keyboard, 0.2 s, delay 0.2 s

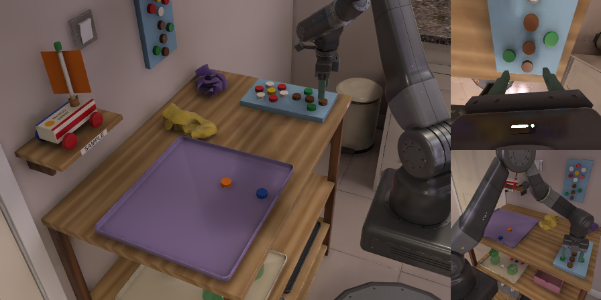R 279 829 1381, 0 100 0, 30 0 95, 70. Base. Camera 1750, -3 61 79, 100 6 0

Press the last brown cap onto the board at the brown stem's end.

> a16 r21 s34
